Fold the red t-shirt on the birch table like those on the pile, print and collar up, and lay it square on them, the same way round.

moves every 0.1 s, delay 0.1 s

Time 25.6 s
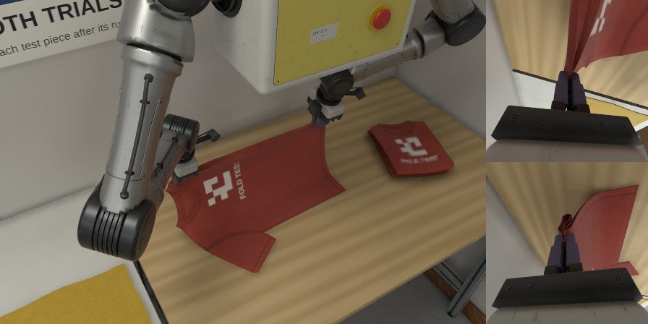C544 R555710504490598518549521415004e633633513 L461710450489598518549521415004e451645363

hold
hold
hold
hold
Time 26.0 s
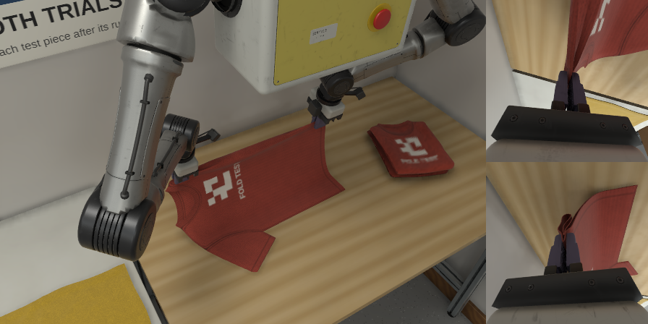C544 R555710504490598518549521415004e633633513 L461710450490598518549521415004e451645363

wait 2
R498494504502500501500 L498495504502500501500
R496488507503500502500 L495489507503500501500
R494484511503500502500 L493484510503500502500
R493482512503500501500 L493481512503500502500
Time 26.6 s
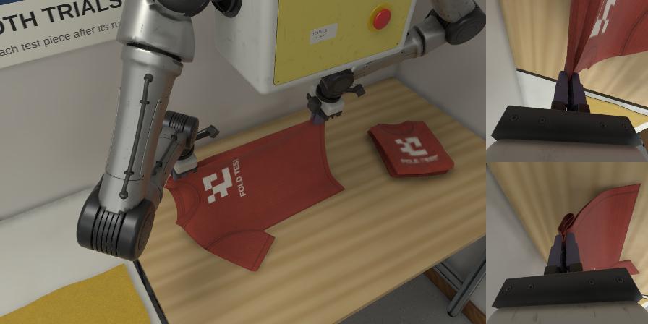C544 R554707506488597520548523416004e633633514 L460707451489597520549523416004e451645363

R493479514504500501500 L493479514504500502500e499503504
R493477515504500502500 L492477514503500502500e498503505
R492476516503500502500 L492476515503499502500
R491474517503500502500 L491474516503500502500
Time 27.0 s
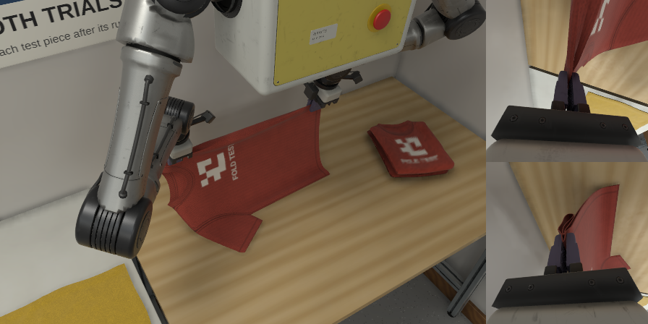C544 R551698511486596524548528417004e634631517 L457698457486596524548528417004e449646365

R490472518504500502500 L490472517504500502500
R490472517504500502500 L490471517503500502500
R490471518503500502500 L490471518503500502500
R490470518503500502500 L490471519503500502500
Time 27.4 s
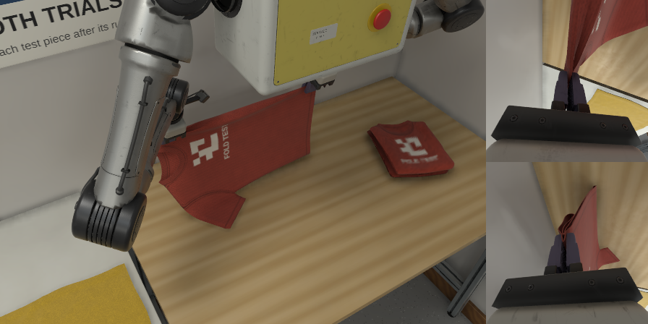C544 R547687518483594529547533418004e633628521 L453686464483594528547533418004e446648369

R490470518503500502500e495491515 L490471518504500502500
R490471518504500501500 L490471517504500502500
R491472517504500501500 L490472517503500502500
R491473516503500502500 L490472517503500502500
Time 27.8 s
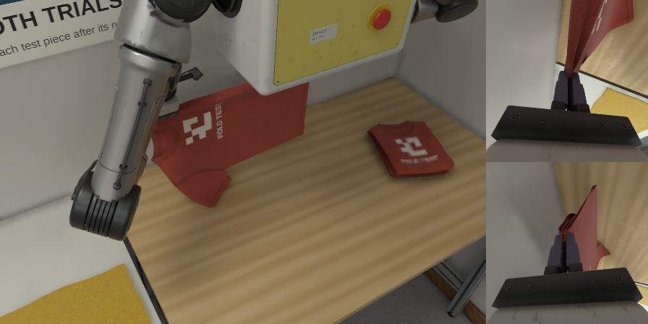C544 R542674526481593533546538420004e631624526 L449674471481592533546538420004e442650377

R492474515503500502500 L492474515503500502500
R492476515503500502500 L492476514503500502500e496505519
R493478513504500502500 L493479513503500501500
R494481512504500502500 L495485510503500501500
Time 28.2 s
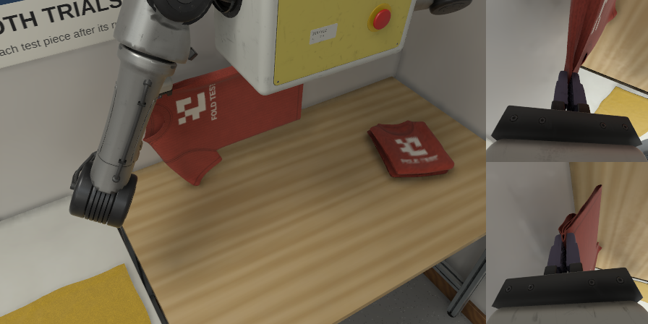C544 R539664531479591536545542421004e629622530 L445664477479591537545542421004e439652385

R496488507 L497493505
hold
hold
hold
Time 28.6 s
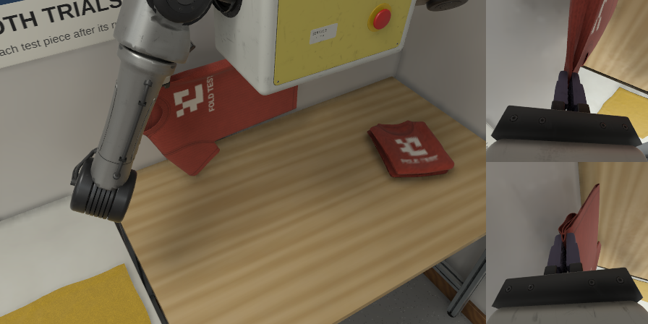C544 R538660534478589539545545423004e628621532 L444661479478590538545544422004e438653388

hold
hold
hold
hold
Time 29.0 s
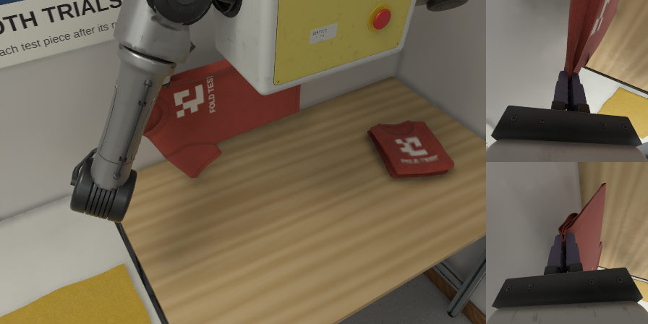C544 R538660534478589539545545423004e628621532 L444661479478590538545544422004e438653388

hold
hold
R502504497 L501504497
R504508494 L503508493
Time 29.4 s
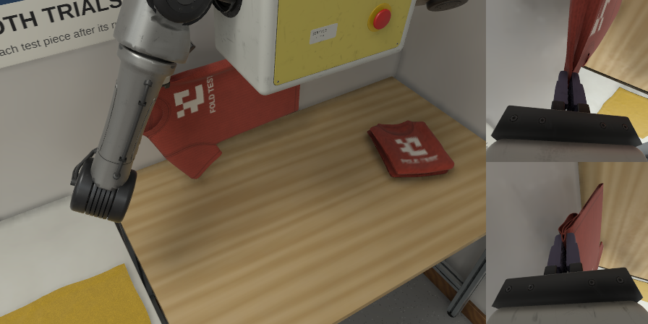C544 R538660534477589539545545423004e628621532 L444661479478590538545544422004e438653388

R506511491 L505511490
R506512491 L506511489
R506513490 L506512489
R506514488 L507513488
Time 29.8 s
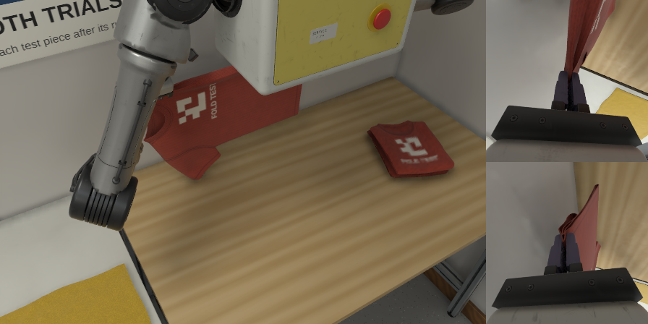C544 R540664530478589539545545423004e630622530 L446666475478590538545544422004e440652383

R507514488 L507514487
R508515487 L507514486
R508515486 L508515486
R508516485 L508515485
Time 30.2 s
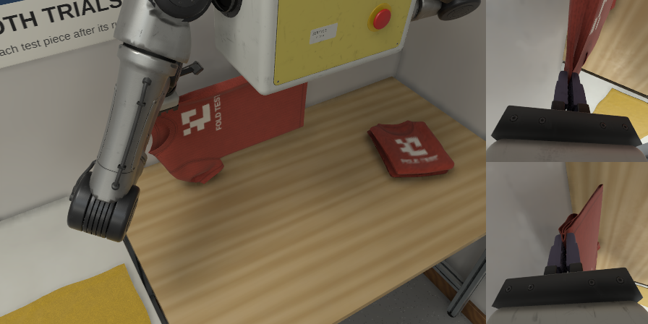C544 R543671525477589539545545423004e632623526 L449671470478590538545544422004e442649375

R509517484501500500500 L509516484
R509517484 L509517483
R510518482 L510518482501499500500
R510518482 L509517482
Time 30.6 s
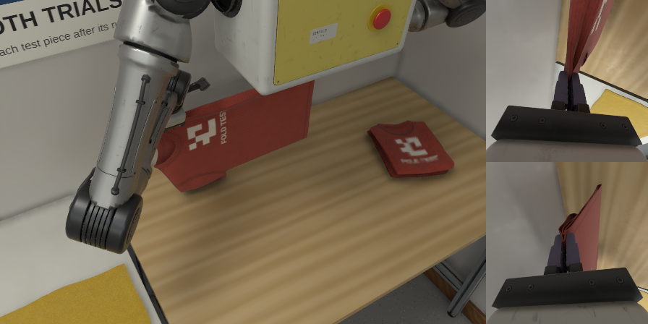C544 R547678519477589539545545423004e635625522 L453678463478590538545544422004e445646367

R511519481 L510518481
R511519481 L510518481
R511519481 L511520481
R511519480 L511520480e513490482
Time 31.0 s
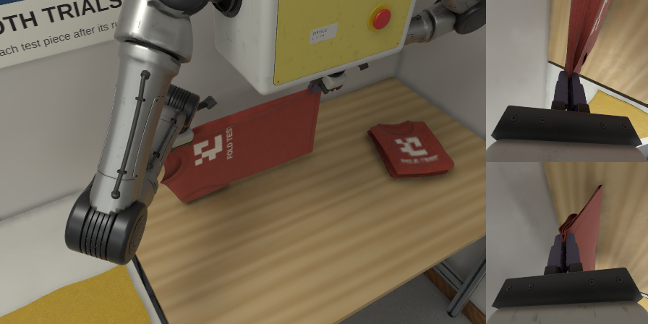C544 R551685511477589539545545423004e638627516 L457686456478589539545545423004e449641359

R512520479 L511520479
R512520478 L512519479
R512521479 L512520479
R512520479501500501500 L512521479
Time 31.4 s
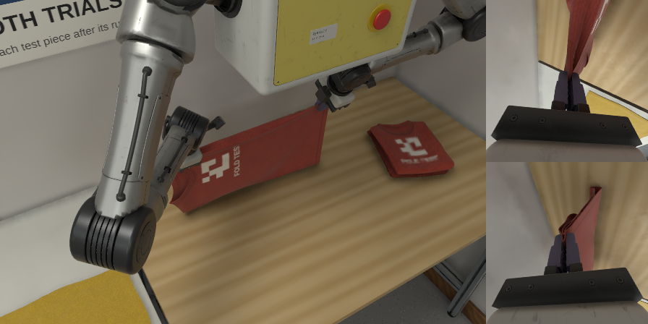C544 R556694502477589539545545423004e640628511 L462694447478589539545545423004e454637352

R513521478e503503489 L512521479
R513521478 L512521479500500501500
R512521479 L511521479
R512521478 L512522478
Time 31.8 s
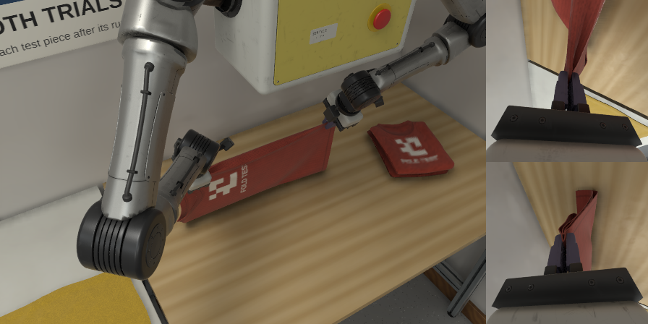C544 R561702494477589540544546423004e641630506 L467703439477589539545545423004e458633347

R512522478 L511521478501500500500
R511522480 L511521479
R511521480 L511521480
R512521480 L511522480
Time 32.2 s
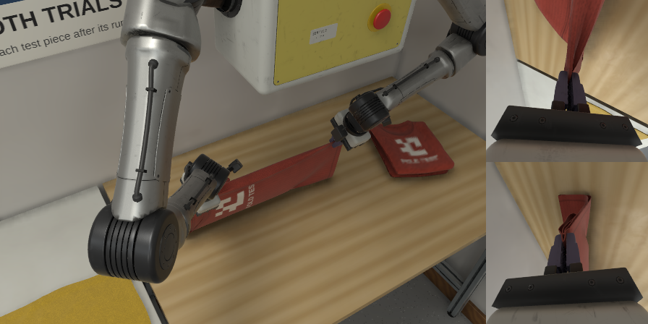C544 R566712485477589540544546423004e642633500 L472712430477589540545546423004e464630343

R512521480 L511521480
R511521480 L511521480
R511520480 L510520481
R511520481 L510520482
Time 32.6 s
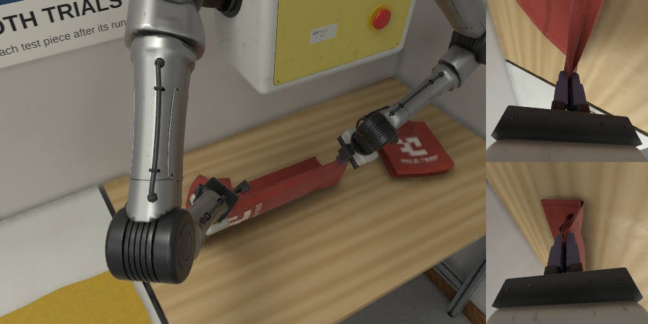C544 R571720477477589540544546423004e641635494 L477721422477589540545546423004e470629342

R510520482 L510519482
R510519483e495507490 L510519483
R510518483e495507491 L509518483
R509518484 L509518484
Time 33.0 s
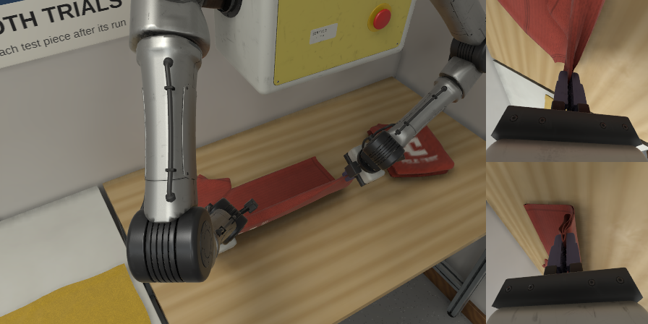C544 R575728469477589540544546423004e640638489 L481729415477589540545546423004e477629342

R508517484 L509517484
R508517485501500500500 L508516485
R509516486 L508516486
R508515487 L507515486501500501500
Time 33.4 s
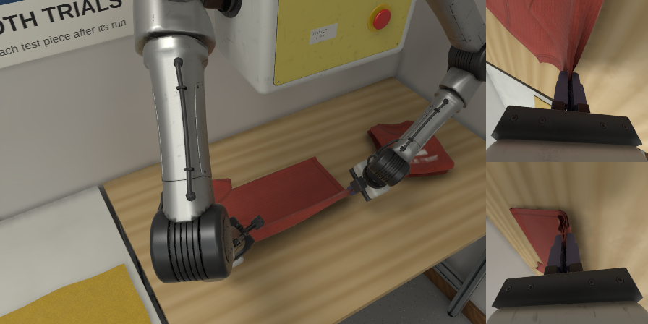C544 R579736463477588541544547424004e638641484 L485736409477589540545546423004e484629342

R507514488 L507514487
R507513488 L507513488
R507513488 L505513489
R506512489 L505512490
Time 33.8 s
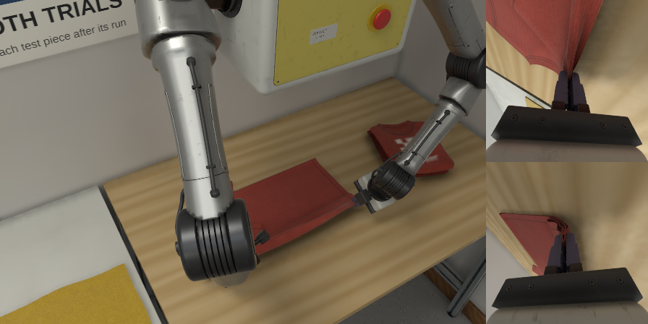C544 R582742458477588541544547424004e636643479 L488742403477588541544547424004e492630344

R505511491 L505511491
R504509492 L505510492
R503506495 L502506495
hold
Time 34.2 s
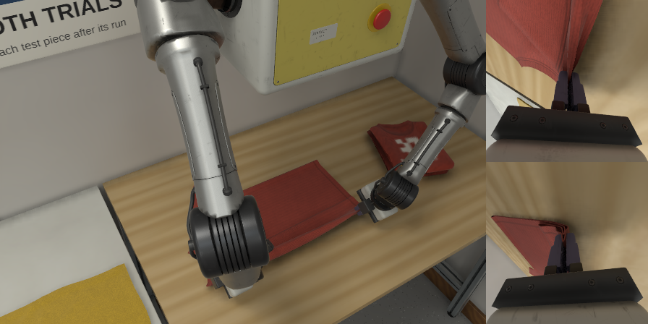C544 R584746454477588541544547424004e634645476 L490746400476588541544547424004e496631347

hold
hold
hold
R501501498 L501501498
R502503497 L502503497
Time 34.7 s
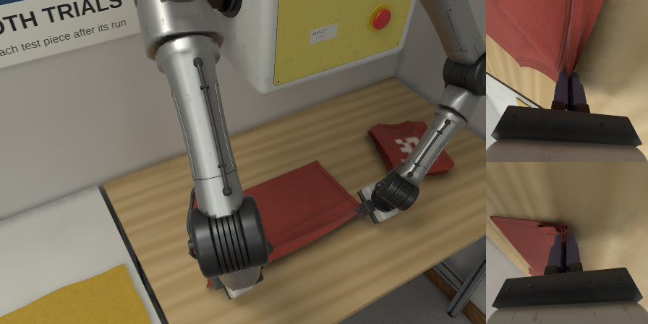C544 R584746454477588541544547424004e634646475 L490746400477588541545547424004e496631347

R503504495 L502504495
R502503496500500500524 L502503496500500500524
R501502497 L501501497
hold
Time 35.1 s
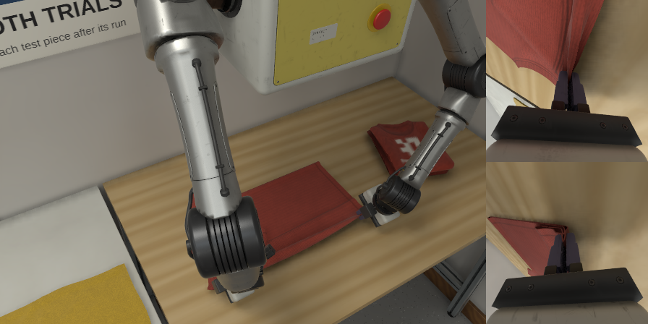C544 R585748452477588540544547424004e633646474 L491748398477588541544547424004e495632347

R501500500
hold
L501500500
hold
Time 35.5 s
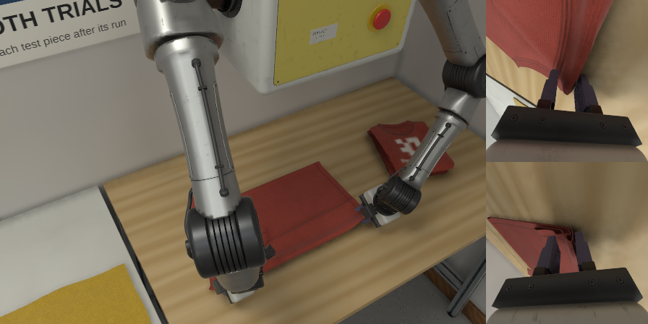C544 R585748452477588541544547424028e633646474 L491748398476588541544547424028e495632347

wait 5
R500499499500500500505 L501500499500500500506
R503499495499500500500 L503499495499500499500
R505498491497500499500 L505498491497500498500
R507497488496500498500 L506496488496500498500
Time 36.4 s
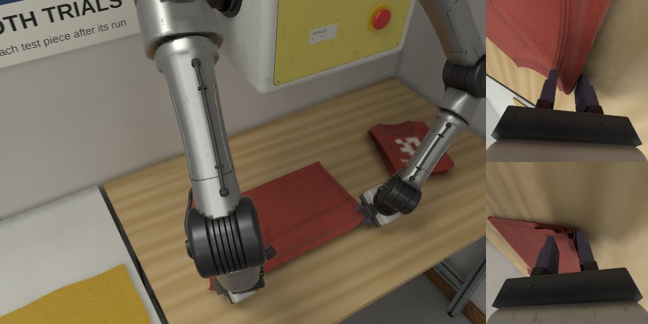C544 R585747452477589540544547423033e633646474 L491748397477589540545546423034e495632347

R507495487497500498500 L507495488497500498500
R506492488497500498500e504497501 L506493488497500498500
R506490488496500498500 L506491488496500498500
R505488492496500498500 L505488491497500499500
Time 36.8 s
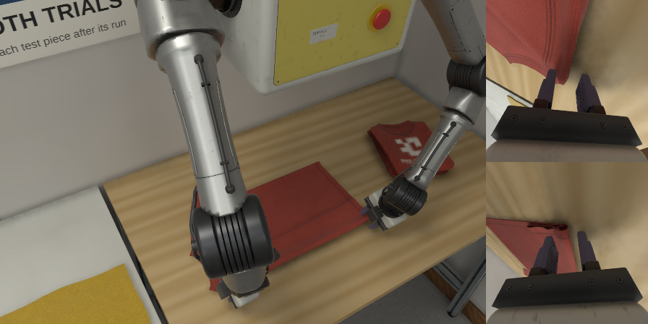C544 R588745447479591536546542421033e635645473 L494746392480591536546541421034e497628345

R505487493497500498500 L504486493497500499500
R503487494497500498500 L503486495497500498500
R501488496497500499500 L502488497497500498500
R500493499498500499500 L500493499498500499500
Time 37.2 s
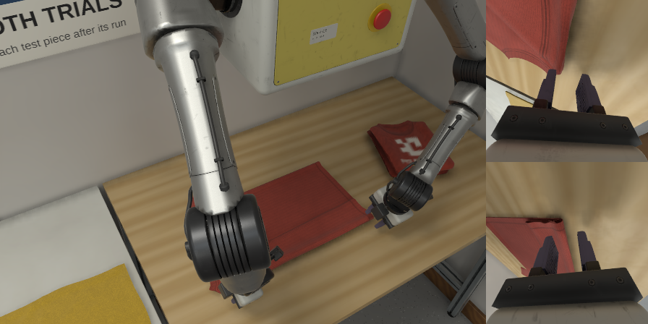C544 R590740443482593531547536419033e638642475 L496740389482593531547536419034e495623340

R501497500
L500500500
hold
R500500501 L500500501
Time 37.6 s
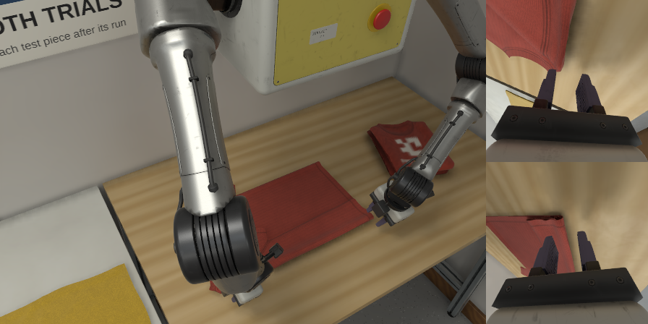C544 R590738443483594530547534419033e639641475 L496738389483594530547534419034e493622339

R497497504499500500500 L498496506499500499500
R495493508498500499500 L496491513497500499500
R493491513497500498500 L495488520497500498500
R493490514497500498500 L496487522497500498500
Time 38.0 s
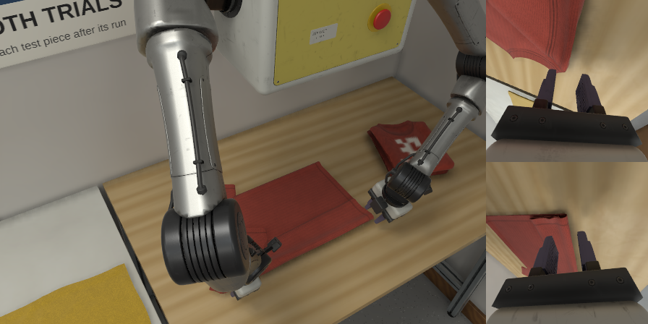C544 R589736445484595528547532418033e640640477 L495736392484595527548532418034e489623339

R491490515497500498500 L495487523497500498500
R491492517497500498500 L494489526497500498500
R489495520497500499500 L492494530497500498500
R488497521497500499500 L491498533497500498500
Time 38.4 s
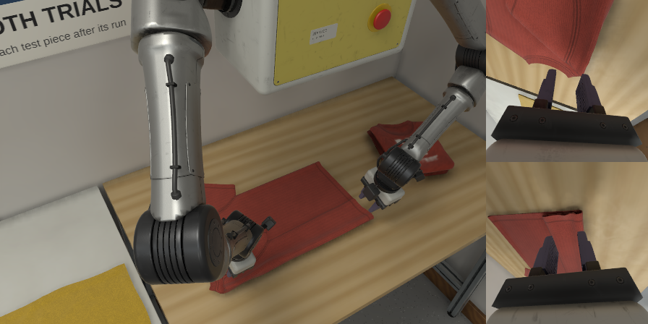C544 R585733452487596524548527417033e641639482 L493731402487596523549527417034e480626339

R488499522497500498500e495501518 L491500534497500498500
R487501524497500498500e493502519 L490501537497500499500
R485501526497500499500 L490501540497500499500
R486501526497500499500 L490501542497500498500
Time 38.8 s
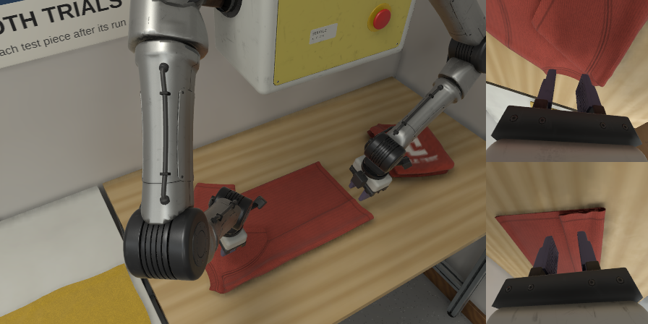C544 R580732461489597519549522416033e639639489 L488731417488597519549522416034e474634346

R485502527497500498500 L489501542497500498500
R484502528497500498500 L488501542497500498500
R484502528497500498500 L488501542497500498500
R485502528497500498503 L488501542497500498500
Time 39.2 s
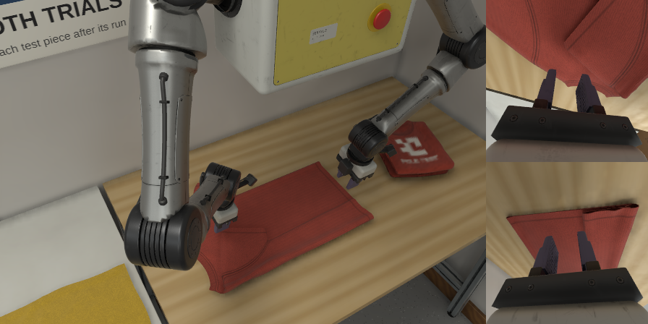C544 R573733472491598515549518415033e636639496 L484732434491599515550517415034e471644357

R485503527497500498500 L489501542497500498500
R485503526497500499500 L489501541497500498500
R486503525497500499500 L488501538497500499500
R487504524497500498500e487501518 L489502536497500499500
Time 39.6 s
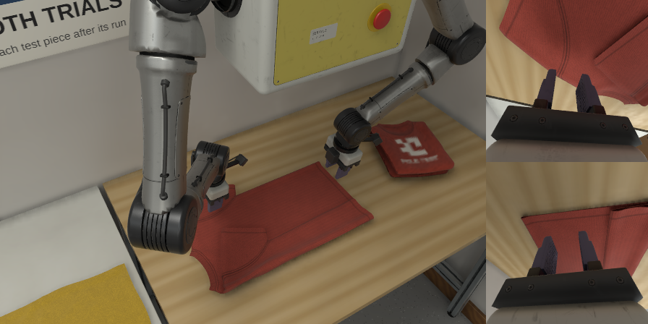C544 R567734483493599511549513414036e632640502 L479732451494599510550512414034e467653370

R488506522497500498500 L489504534497500498500
R488508521497500498500 L489507532497500498500e499513532
R490510518497500498500 L490511528497500498500
R491511517497500499500 L492515525497500498500
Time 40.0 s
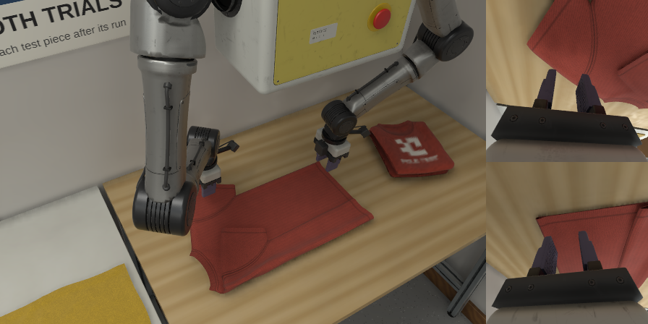C544 R562737492496600507550508414036e626641509 L474734464496600506550507414034e466659384

R492511515496500499500 L492516523497500499500
R492511514497500498500 L493516520497500499500
R493511512497500498500 L494515518497500498500
R494509509497500498500 L494513514497500498500
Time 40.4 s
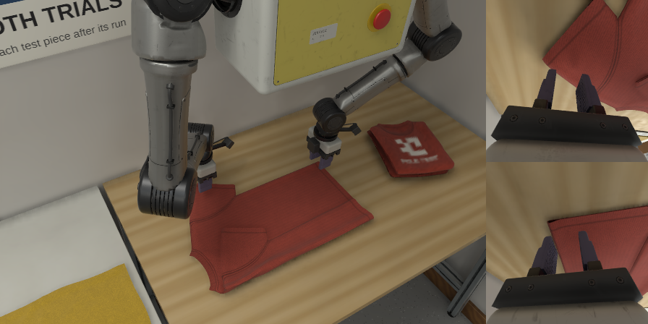C544 R559742498499600503550503413036e621643512 L471741474499600502550502414034e465662396

R497505506 L496507509
R499502503
hold
hold
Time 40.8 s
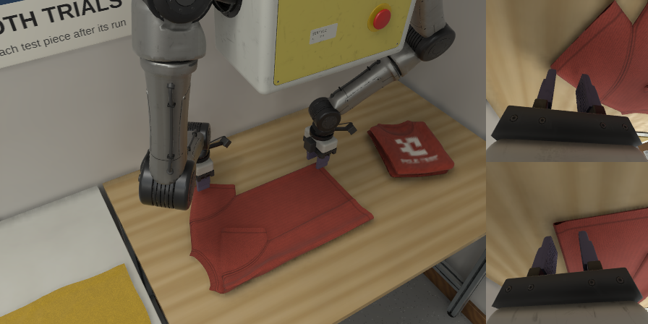C544 R557744500500600500550500413036e618644513 L469744477500600500551500414034e464663403

R500502499 L500503500
R502504498 L501505499
R502507497 L501507499
R502508498 L501507499
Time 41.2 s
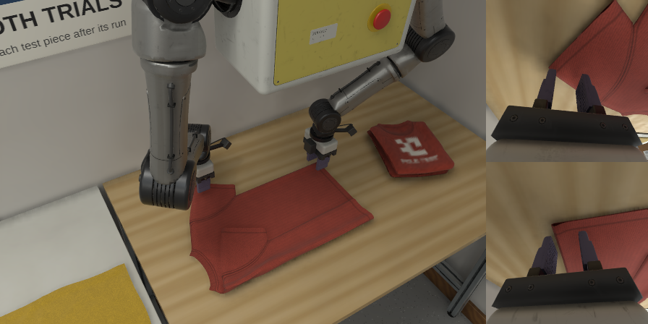C544 R558745500500600500550500413036e618645513 L470745476500600500551500414034e464663403

R501509498 L500509499
R502509498 L500510499
R501509499 L500510500
R500509500 L501508500
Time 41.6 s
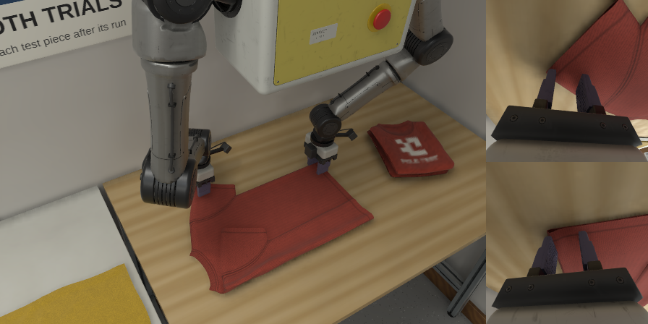C544 R558749499500600500550500413036e616646512 L470749476500600500551500414034e465664404

R500508500 L501507500
R500506500 L500506500
R500503500500500500497
hold
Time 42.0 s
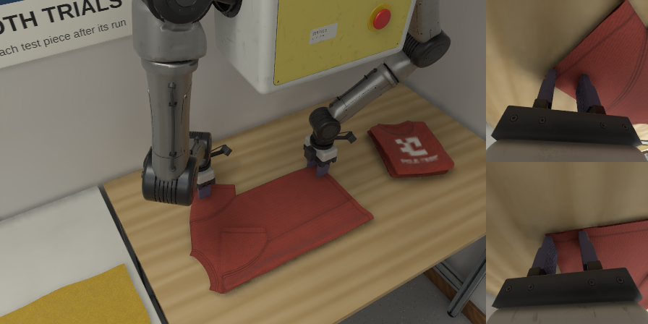C544 R558751499500600500550500413036e615647511 L470751476500600500551500414034e465664406

hold
hold
hold
R501502499500500500497 L500502499500500500497
R501502499500500500492 L501502498500500500492
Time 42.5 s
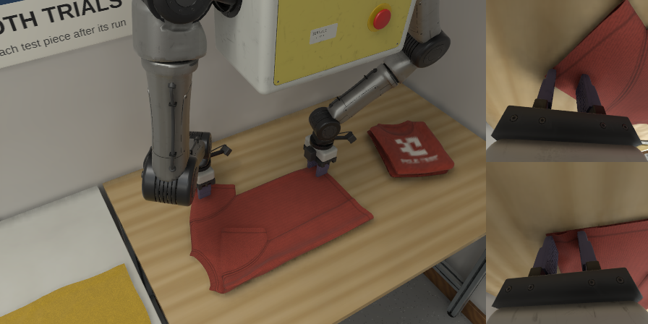C544 R558751499500600500550500413034e615647511 L470751476500600500551500414034e465664406

R502502498 L501502497
R502502498500500501497 L502502496500500500490
R502502497
R502502497500500500497 L501502496500500500495
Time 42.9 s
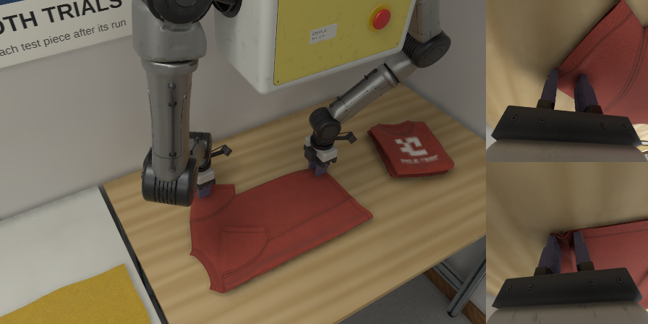C544 R558751498500600500550500413023e615647510 L470751476500600500551500414025e465664405

R503502497 L501502496
R503503497500500500495 L502502496499500500496
R503502496 L502502496
R503502496500500500497 L502502496500500500496
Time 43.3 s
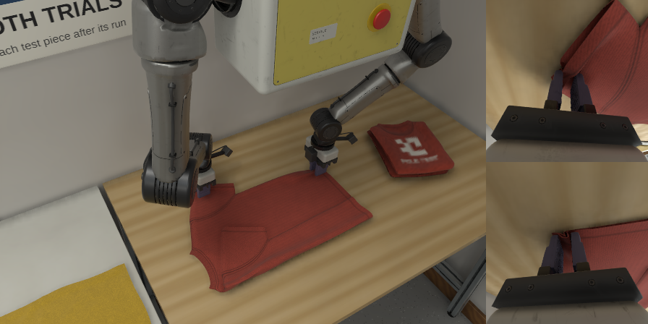C544 R559751498500600500550500413015e616647510 L470751475500600500551500414016e465664404

hold
R503502496500500499494 L501502496500500500494
R503502495500500499494 L502502495499500500494
R503502495 L502502494
